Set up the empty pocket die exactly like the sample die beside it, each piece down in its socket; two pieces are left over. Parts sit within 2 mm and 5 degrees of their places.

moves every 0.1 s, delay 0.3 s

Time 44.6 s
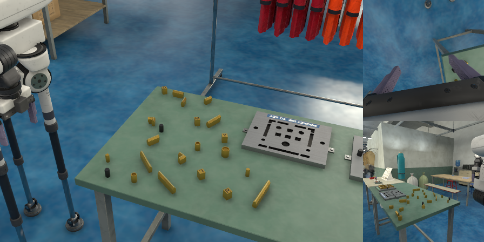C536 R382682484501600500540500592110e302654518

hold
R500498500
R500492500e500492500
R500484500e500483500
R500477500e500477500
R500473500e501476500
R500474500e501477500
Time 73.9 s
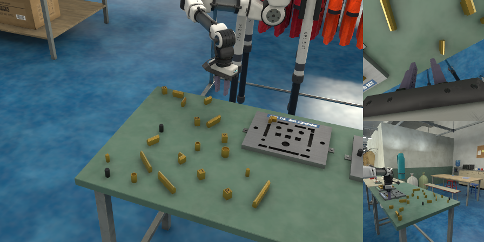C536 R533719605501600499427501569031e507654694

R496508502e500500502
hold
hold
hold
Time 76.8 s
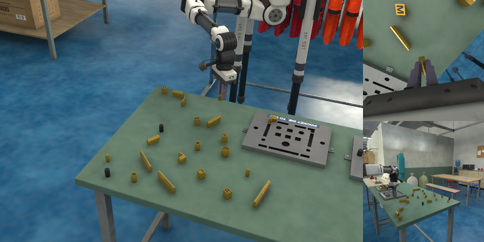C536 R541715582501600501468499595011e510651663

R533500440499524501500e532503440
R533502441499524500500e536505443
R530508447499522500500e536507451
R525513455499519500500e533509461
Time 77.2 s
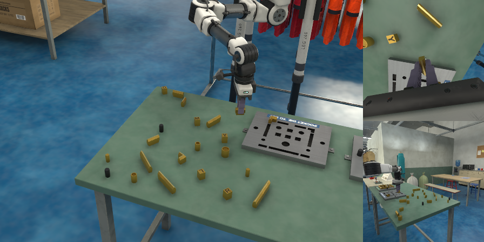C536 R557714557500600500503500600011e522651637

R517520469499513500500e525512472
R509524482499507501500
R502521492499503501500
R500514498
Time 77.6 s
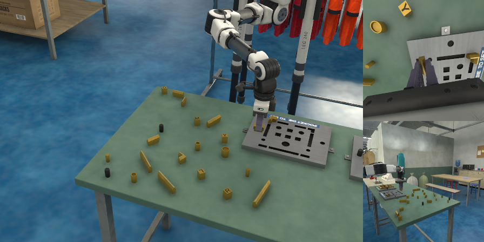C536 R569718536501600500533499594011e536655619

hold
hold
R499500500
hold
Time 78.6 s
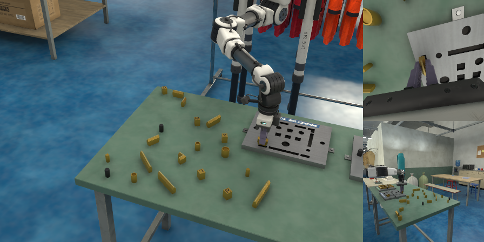C536 R571727533500600500537500593011e537659617

R500505500
R500505500
R500505500
hold
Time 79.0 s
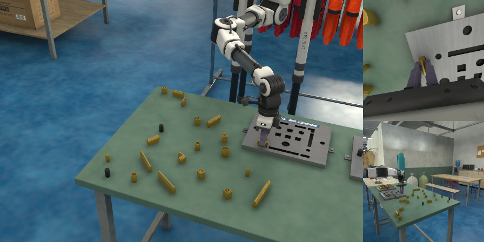C536 R571728533500600500537500593011e537660617

hold
R499500500500500500510
R499500500500500500507
hold
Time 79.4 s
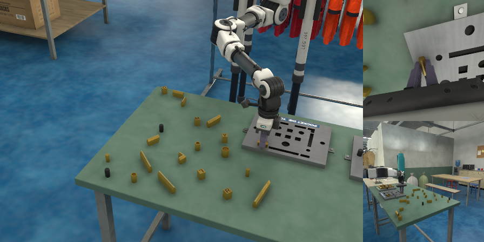C536 R571730533500600500537500593011e537661617

R500500500
hold
hold
hold
hold
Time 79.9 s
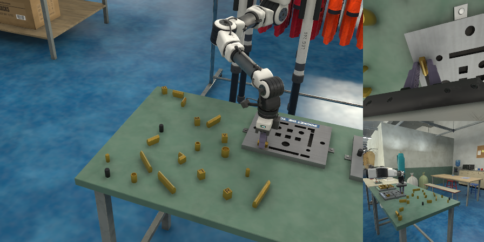C536 R571730533500600500537500593018e537661617

R500493500
R499485500500500500530
R492477498e500486500
R481473495
R465478491500502500500
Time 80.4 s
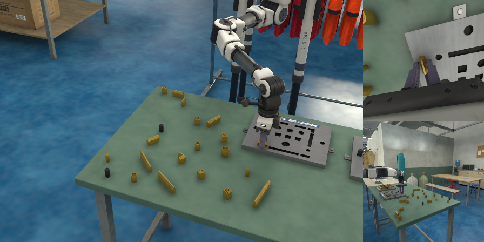C536 R571727533500600500537500593018e537659618

R451487487
R446496486501502500500e504501497
R449502486500502500500e507503493
R459508489
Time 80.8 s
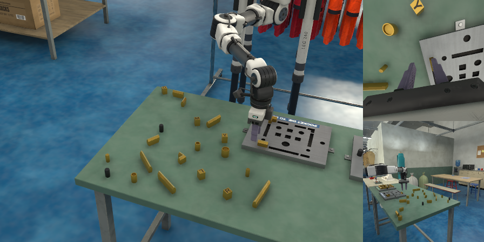C536 R557718529500600500538500592048e536656618

R470514492500501501500
R482515495
R492514497
R497508499
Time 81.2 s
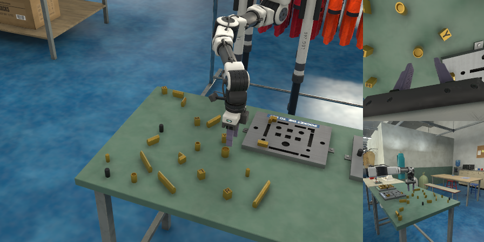C536 R539721525501600500540499592048e540659615

hold
hold
R500507501
R500514502
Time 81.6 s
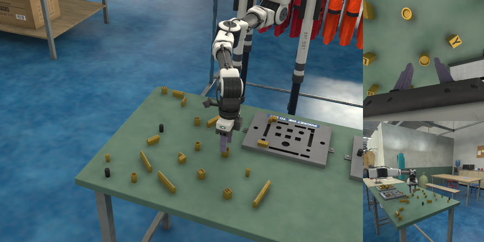C536 R537725524500600500540500591048e541661614

R500517502
R500515501500500500460
R500510500500500500460
R500505500500500500460
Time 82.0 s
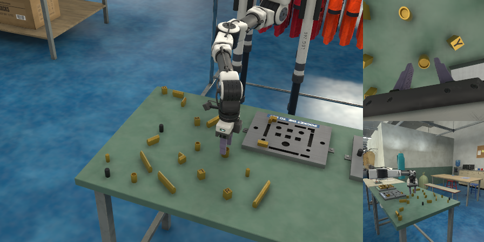C536 R537729524500600500541500591048e540663615

R500501500500500500460
R500500500500500500471
hold
hold
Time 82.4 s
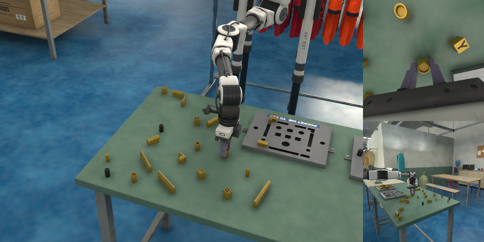C536 R537732524500600500541500591027e540665615

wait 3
R500493500
R501485501e497489502
R505474501e497483504
R513467503e496480505
R532467506500499500500e495480505
R548472509e495483507
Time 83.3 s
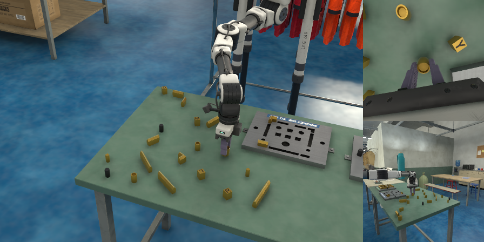C536 R537728525500600500541500591027e539661615

R559482511500499500500e498487503
R563493513500499499500e501491500
R564500513501498499500e506495496
R563503512e510498492
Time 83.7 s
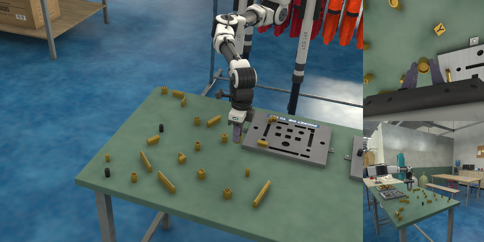C536 R553715528499600500540501592027e537654618

R558508511e511501491
R549513509500499500500e511504491
R533520506
R519523504
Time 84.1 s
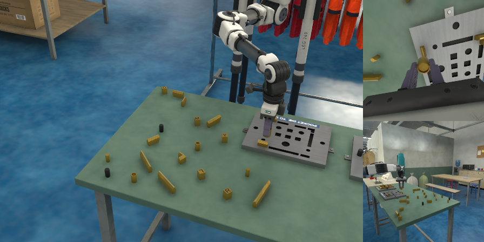C536 R579715533500600500538500593027e541652615

R508519502
R502512501
R499505500
hold
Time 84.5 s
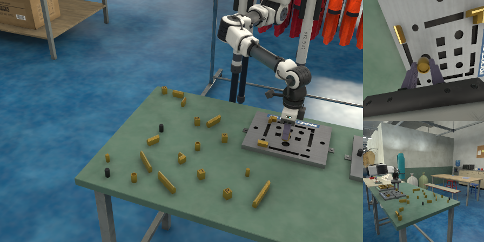C536 R592724536500600500537500593027e544657612

hold
hold
R501500500
R501501501
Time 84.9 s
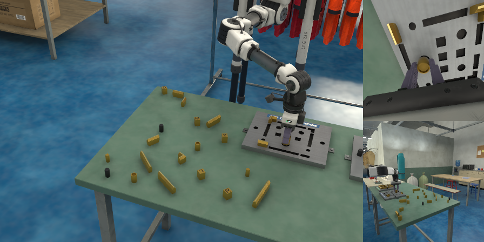C536 R592726536500600500537500593027e543658612

R501502501
R500504500
R500504500
R500504500
R500504500
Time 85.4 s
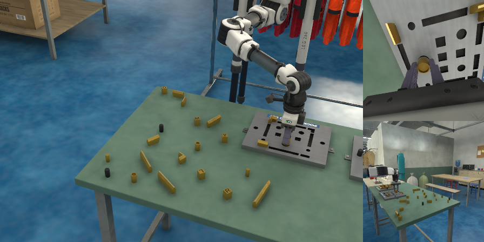C536 R592727536500600500537500593027e543658612

R500505500
R500504500
hold
hold
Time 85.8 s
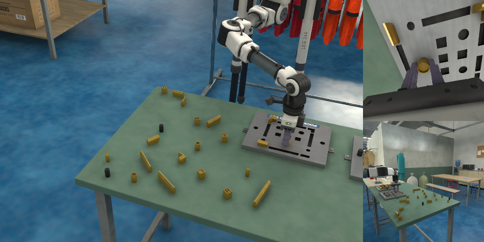C536 R592729536500600500537500593027e543659612

R500501500500499500510
R500501500500499500507
R500501500500500500500
hold
hold
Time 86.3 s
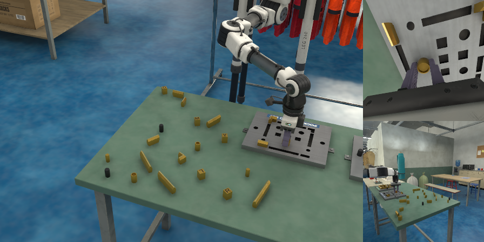C536 R592729536500600500536500593027e543660612

hold
hold
hold
hold
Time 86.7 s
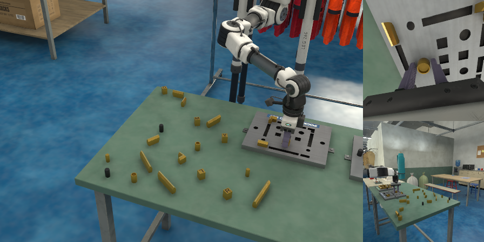C536 R592730536500600500537500593034e543660612

hold
R500492500e500491501
R498484500500500500503
R488476503
R474474506
R456480509500501500500
R442488513e471493527
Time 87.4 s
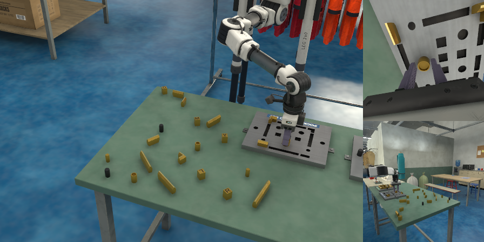C536 R592725536500600500536500593036e542656614

R434495514e470494531
R433499515e473498530
R434501515501501500500e477501528
R434500514e480502527
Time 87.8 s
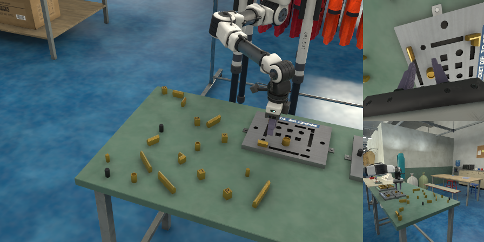C536 R571718540500600500537501593037e531652624

R434500514500501500500e482503526
R434500515e485502522
R433500515500501500500e488500519
R433500514e491501515
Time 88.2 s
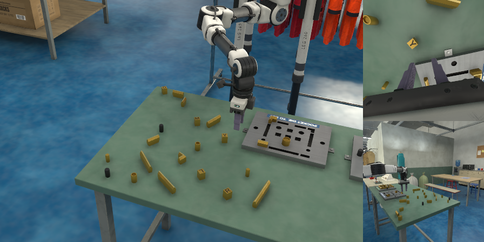C536 R543718546500600500538500592037e521653636

R434500514e493503512
R435500514500501501500e495507508
R437501513e498506503
R443505512e501505499
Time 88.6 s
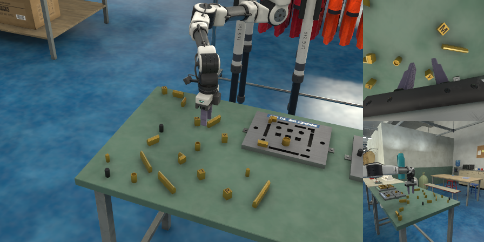C536 R514718552501600500539500592037e517654643

R453509510500501500500
R464512507
R478514504
R489514501
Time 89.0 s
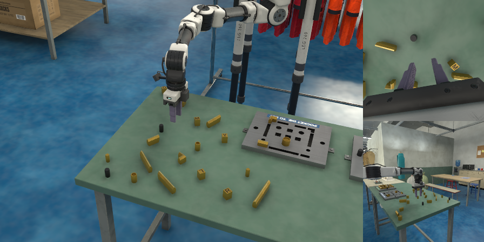C536 R488719557500600500540500592037e517657643

R497509500
hold
hold
hold
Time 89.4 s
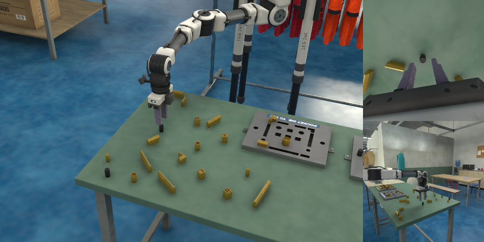C536 R480725559501600500541499591037e518661641

R500507499
R500514499
R500517500
R500515501500500500463
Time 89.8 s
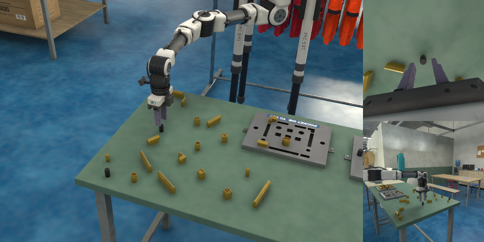C536 R480725559500600500541500591037e518662641

R500509500
R500504500
hold
R500501500
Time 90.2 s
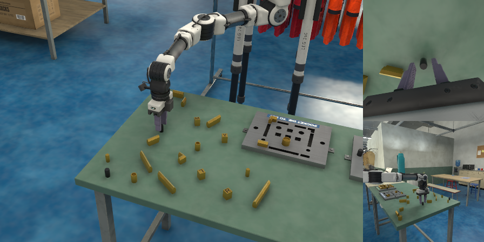C536 R480732559500600500541499591036e518665641

hold
hold
hold
hold
R500494500
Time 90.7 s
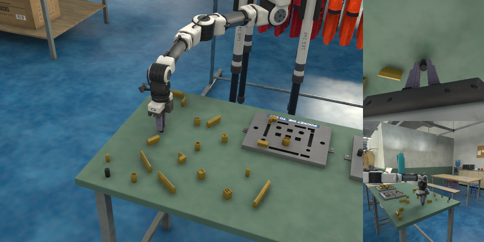C536 R480732559500600500541500591016e518665640

R501485500
R506473500e498481506
R515465500
R534466500
R552473500500499500500
R563484501e493484518
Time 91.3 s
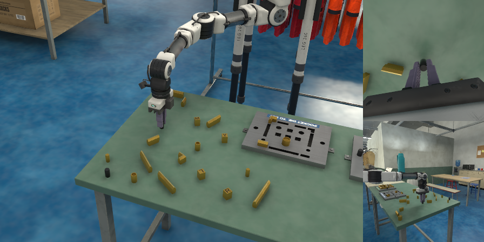C536 R481724559500600500541500591016e517659643

R568493501500499499500e496488510
R570500500e499492503
R570502500500499499500e501496498
R569500500e503496494
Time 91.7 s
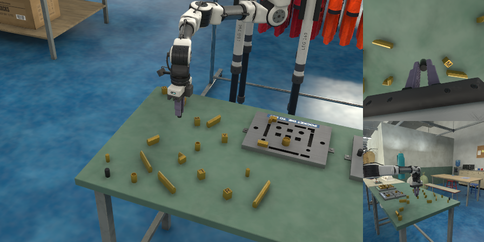C536 R504714559499600500540501592016e514652650

R569500500500499499500e505498489
R570501499e508497483
R569504499501499499500e510498480
R562508500e511501478
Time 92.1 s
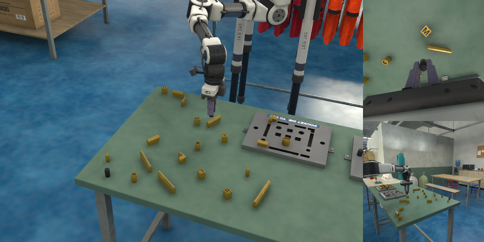C536 R533714560499600499539501592016e515650649

R553513500500499499500e510505480
R536520500e507510485
R520524500e505512489
R508520500
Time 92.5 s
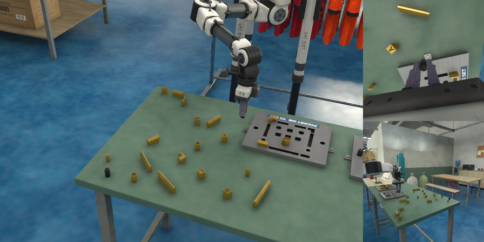C536 R561716560500600500538500593016e520650640

R502513500
R500506501
R500502500
R500500500
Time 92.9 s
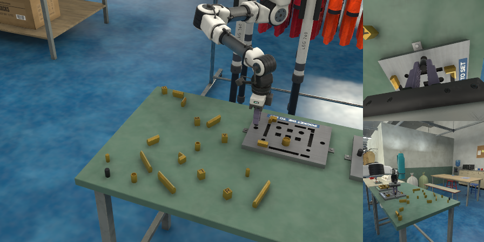C536 R569725560501600500537500593016e521654637

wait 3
R500501499
R500503499
R500505500
R500505500
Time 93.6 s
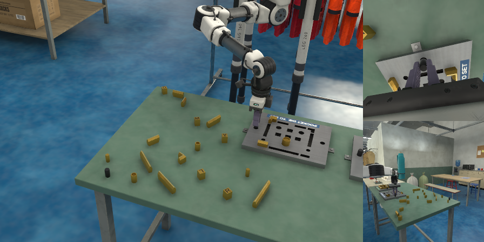C536 R569726560501600500537500593016e521654637

R500505500
R500506500
R500506499
R500503500
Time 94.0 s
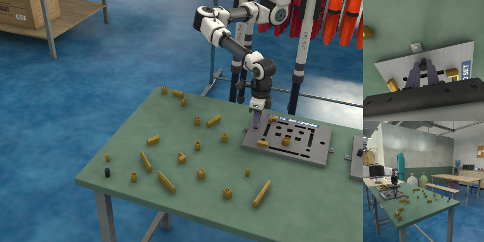C536 R569727560501600500537500593016e521655637

hold
hold
R500501499500499500510
R500501499500499500507
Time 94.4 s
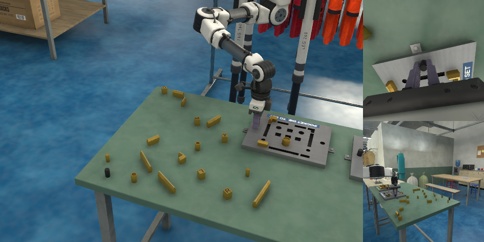C536 R569729560501600500537500593016e521656637

R500501500500500500500
R500501500
hold
hold
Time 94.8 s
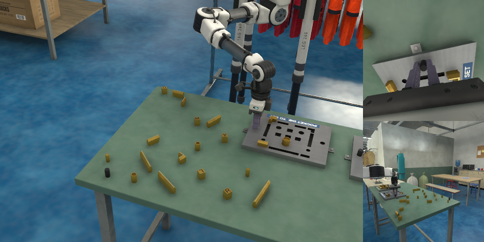C536 R569729560501600500536500593026e521656637

hold
hold
R500492500
R498484501500500500509
R491477508e495484511
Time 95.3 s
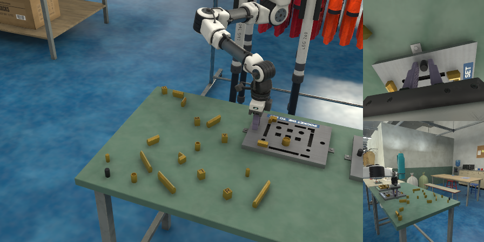C536 R569729560501600500537500593023e521656637

R481475516
R467479528500501500500
R456488537e479492549
R451495542501501500500e480494555
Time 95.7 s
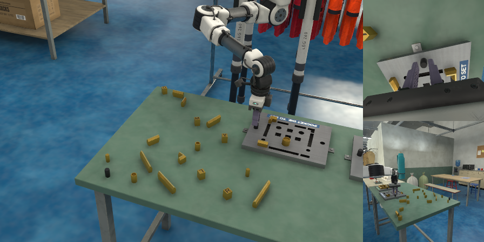C536 R566722562500600500537500593023e518651642

R451498542501502500500e484497555
R451500542e487499557
R450500542500501500500e491500557
R450500543500501500500e495500555
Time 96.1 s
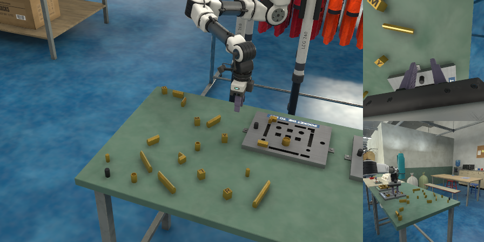C536 R547717578500600500538500593032e510649664

R450501543501501500500e499499551
R450501542501501500500e502499547
R451501542e504502545
R453502540500502500500e506502541
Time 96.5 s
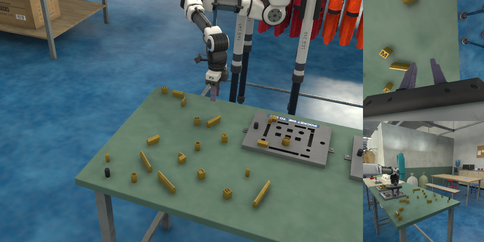C536 R525717595500600499540500592032e507649687

R457505536e506504534
R465509530e505505525
R473512523
R483514514
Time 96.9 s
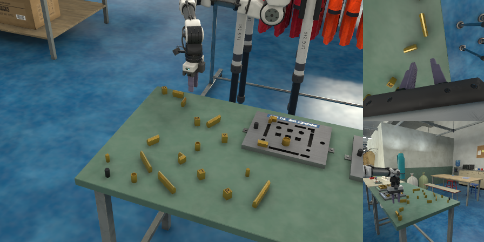C536 R504718613501600499542500591032e510650705

R492513507
R498509502
R499503500500501501500
hold
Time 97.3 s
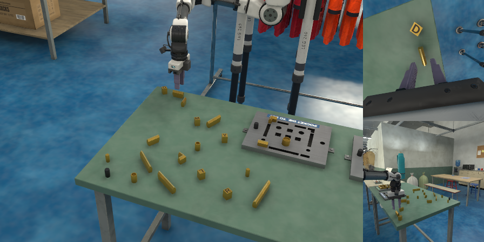C536 R494723621501600500542500591032e510653710

hold
R500503498500499500500
R500508497500498500500
R500512498
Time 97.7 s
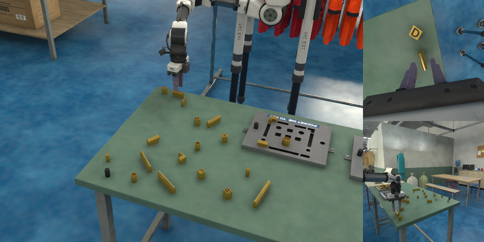C536 R494725621500600500543500591032e510653710

R500514500
R500513500
R500510500500500500468
R500506500
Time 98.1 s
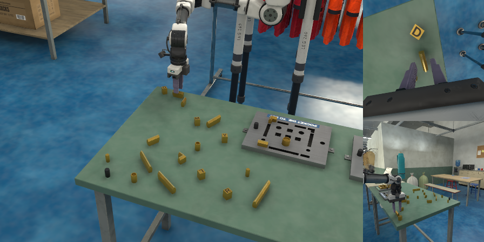C536 R494728621500600500541500591032e510656709

R500503500
hold
hold
hold
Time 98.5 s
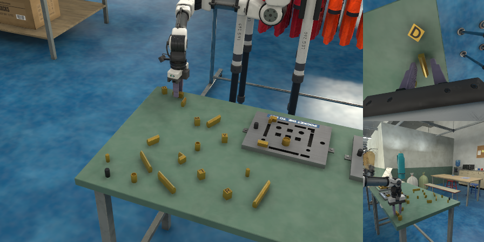C536 R494732621500600500541500591022e510658709

hold
hold
R500493500e500494499
R501485500e501487500
R506474497
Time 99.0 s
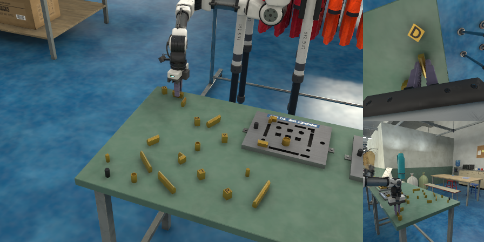C536 R494732621500600500541500591011e510658709

R513467493
R529466485500499500500
R545473476e498482482
R554484471e496486472
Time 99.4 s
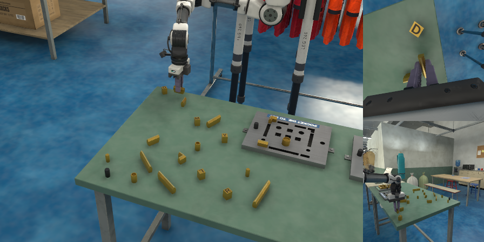C536 R496722619500600500541500591011e510652709

R558493469e495493466
R559498468500499499500e495497461
R559499468e496498457
R559500469500499500500e499497452
